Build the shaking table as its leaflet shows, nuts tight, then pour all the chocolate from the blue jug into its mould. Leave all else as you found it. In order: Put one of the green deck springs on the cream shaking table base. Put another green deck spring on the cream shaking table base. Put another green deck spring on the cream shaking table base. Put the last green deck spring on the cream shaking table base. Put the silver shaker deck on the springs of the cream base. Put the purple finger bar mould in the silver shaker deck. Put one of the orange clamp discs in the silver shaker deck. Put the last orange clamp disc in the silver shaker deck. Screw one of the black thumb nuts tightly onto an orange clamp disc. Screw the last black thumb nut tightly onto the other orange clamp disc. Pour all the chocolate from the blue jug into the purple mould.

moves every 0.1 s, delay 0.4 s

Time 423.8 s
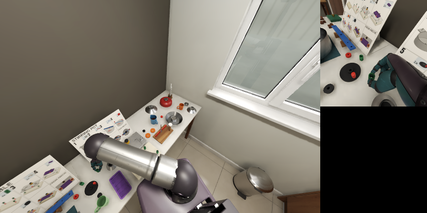C545 R385725309492587451401500516006t515532624i516562626m507544567r490540559l479539553e439604298

R577500526500536500500e504505516
R575501526500536500500m500501499r500502499l500501499e505511520
R573501525500535500500e505514521
R568503523500533500500e505517522
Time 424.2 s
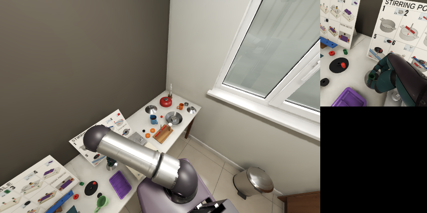C545 R409722318472587458417500555006t515532624i515562625m507544564r490541557l479540552e442596301

R562504520500530500500
R549508515500524500500
R535510511500517500500
R520508506500510500500
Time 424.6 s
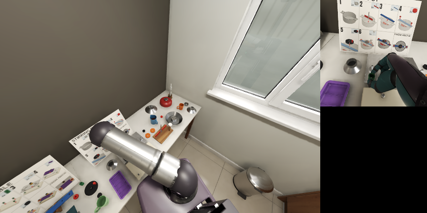C545 R434723327457586474448500585007t515532624i515562625m507545563r490543556l478542551e443599308

hold
hold
hold
R493502494
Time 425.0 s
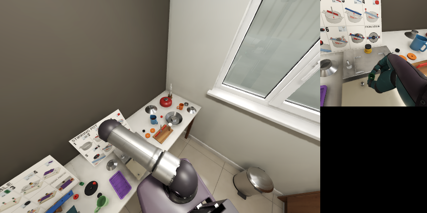C545 R452725334451586488476500597007t515532624i515562625m507545563r490543556l478542551e446606316

R485504488
R479505483501499500500e489501479
R479506483e488500478
R484508487501500500500e492505485
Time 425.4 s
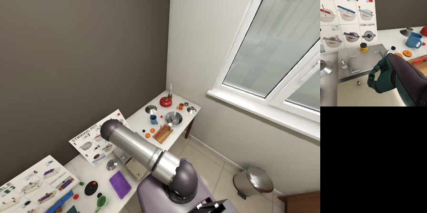C545 R454726335451586490480500598007t515532624i515562625m507545563r490543556l478542551e446607317

R491509493
R498510497
R500509499
R501509499
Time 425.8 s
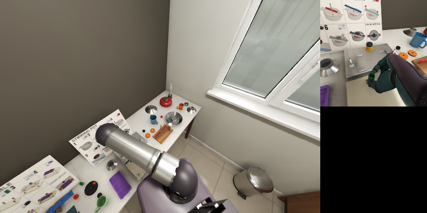C545 R447728330451587490479499598007t515532624i515562625m507545563r490543556l478542551e443607311

R501509499
R502507500
R501503500
hold
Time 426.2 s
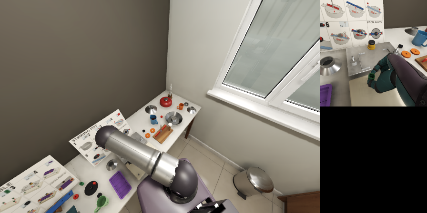C545 R445732329451587491480499598007t515532624i515562625m507545563r490543556l478542551e442610310

hold
Rt501509498i501492498
Rt500503499i500497499
Rt500499500i500501500
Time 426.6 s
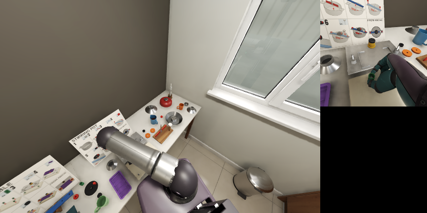C545 R445734329451587491480499598007t515532624i515562625m507545563r490543556l478542551e442613311

Rt500497500i500503500
Rt500495500i500505500
Rt500494500i500505500m500498503r500498504l500498504
Rt500496500m500499503r500499504l500499503
Rt500499500m499499508r500498507l501498506
Rm499500508r500500504
Rr500500504l500500503
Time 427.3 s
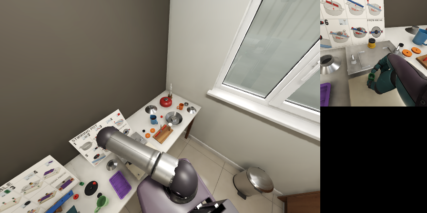C545 R446734329451587491480499598013t515528624i515566626m507545563r490543556l478542551e442613311

Rm500499503r500500502l500500502
Rm500500502r500500502l500500502
hold
Rr500499501
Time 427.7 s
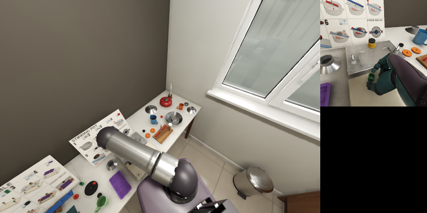C545 R446734329451587491480499598016t515525624i515569626m506543571r490541563l479539557e442613311

R502498500t500497500i500502500r500499501
R504490500m500500501
R506480500
R500471497e501470493
R490469492500500499500e500462484
R469474484500500498500e497458470
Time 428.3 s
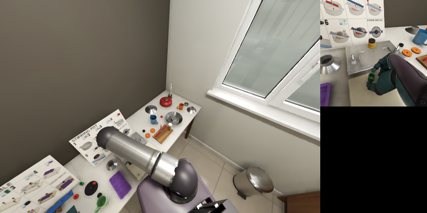C545 R446733329451587491480499598019t515523624i515570626m506543574r490540566l478539559e442612311

R451481477501500497500e495459459
R437486471501499496500e495462451
R432488468501499496500e496467447
R431489467501500496500
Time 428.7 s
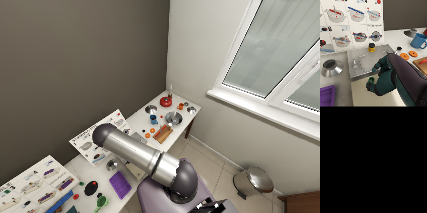C545 R444725327452587491480499598020t515522624i515571626m506543574r490540566l478539559e442604309

R431491467501500496500
R430492467501500496500
R430494467500500496500
R430496467500500496500
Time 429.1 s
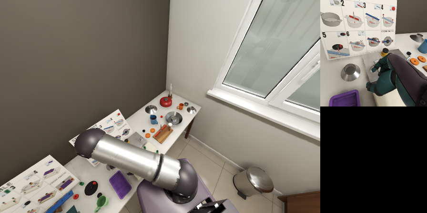C545 R423720318456589492479499598020t515522624i515571626m506543574r490540566l478539559e441591294

R431498467501500496500
R432500467501500496500
R434502467501500497500
R439507470500500497500
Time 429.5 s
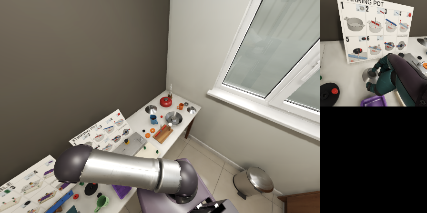C545 R398718307460591492480499598020t515522624i515571626m506543574r490540566l478539559e440586276

R447513475500500497500
R461518484500500497500
R475520490
R488514495
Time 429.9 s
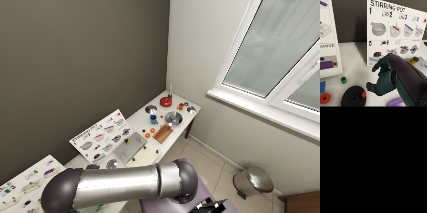C545 R374718296464593493479499598020t515522624i515571626m506543574r490540566l478539559e439592261

hold
R500501499
R502500500
hold
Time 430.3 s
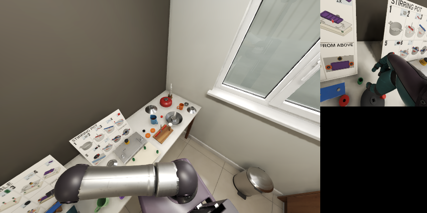C545 R361725290467594493479500598020t515522624i515571626m506543574r490540566l478539559e435604267

R501501500
R499508499
R496517499
R493524499500500501500
R492527499e497534498
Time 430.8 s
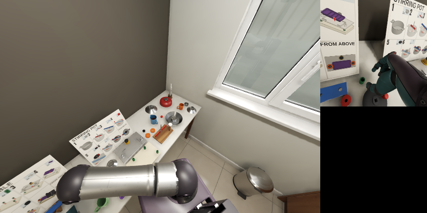C545 R360726290467594493479500598020t515522624i515571626m506543574r490540566l478539559e435605267

R493525498
R495520498
R496516498
R496513499
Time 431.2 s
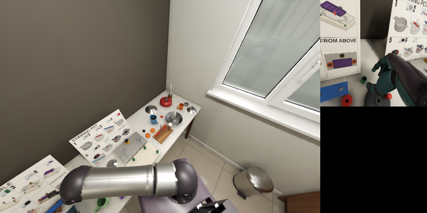C545 R358731290467594493479500598020t515522624i515571626m506543574r490540566l478539559e434610268

R498509499
hold
hold
hold
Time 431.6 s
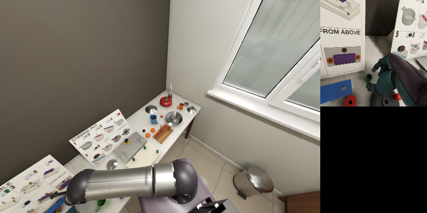C545 R356739289467594493479500598020t515522624i515571626m506543574r490540566l478539559e434621268

hold
hold
Rt500506500i499494500
hold
Ri500494500
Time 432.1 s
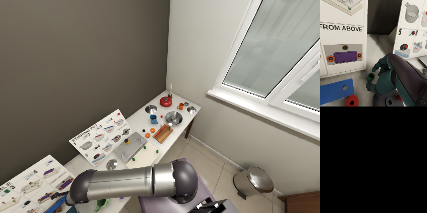C545 R355741289466594493479500598020t515522624i515571626m506543574r490540566l478539559e434622268

Rt500505500i501493500
Rt500504500i501493500
Rt500504500i501493500
Rt500501500i500496499
Rt501506498i501493497m500500499r500500499
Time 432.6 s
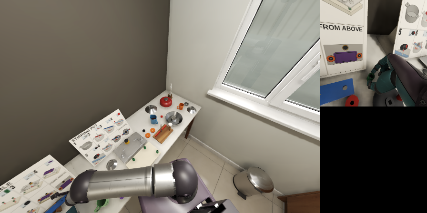C545 R355741289466594493479500598011t515528624i515565626m506543574r490540566l478539559e434622268

Rt501511497i501489496m500500497r500500497l501500497
Rt501513496i502489496
R501494500t501513496m500500497r500500497
R501484500m500500497r500500497l501500498
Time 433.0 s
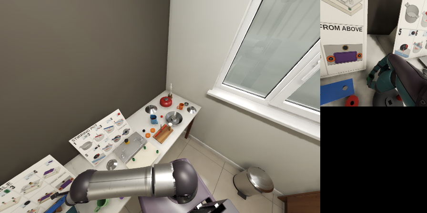C545 R355741289466594493479500598008t515529625i516560626m506543574r490540566l478539559e434622268

R504472500t501512497i502488497m500500497l500500498
R510464502500498500500t501511497m500500497r500500497l500500498
R522459504500493500500
R538456509500488500500i501488496m500500497r500501497l500501498e511439479
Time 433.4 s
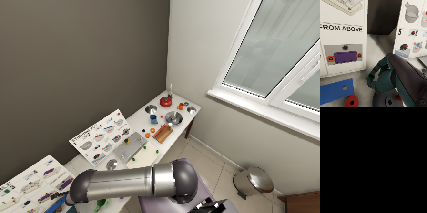C545 R355740289466594493479500598006t515531624i516560625m506544571r490540562l479540556e434622268

R548459511500486500500e515443469
R550467512500487500500e515453475
R548475512500488499500m500500497r499501498l500501498e512459505
R549480513500488499500e510459545
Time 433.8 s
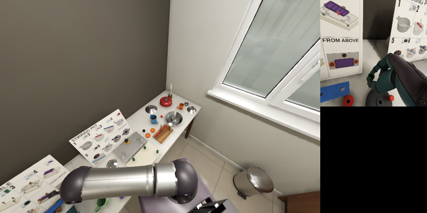C545 R361726290466594491472499596006t515531624i516560626m506544568r490540559l479540554e436604265

R556482515499485499500e512461576
R563485515499481500500m500501498r500502499e517467584
R569489515499478501500
R572495515499477501500
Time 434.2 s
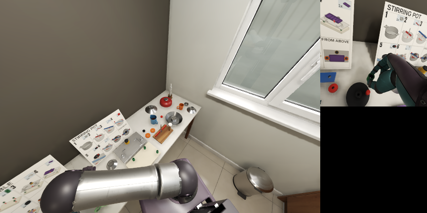C545 R378717295469594486458499591007t515530624i515560626m506544564r490541556l478541551e440588265

R574500515499477501500
R575505515499477500500
R576509516499477500500
R576512516499478500500e524518561
